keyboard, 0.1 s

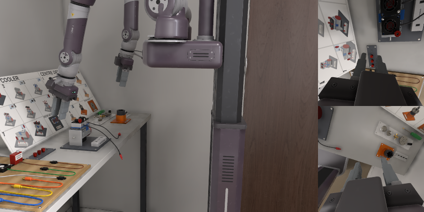R -177 174 1505, -22 96 15, -37 -22 90, 52. L -370 259 1171, -27 96 12, 84 29 -46, 26. Base. Camera 1159, 0 19 98, 100 -1 0

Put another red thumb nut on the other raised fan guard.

L> a7 f4 s5 i1 q4 l1
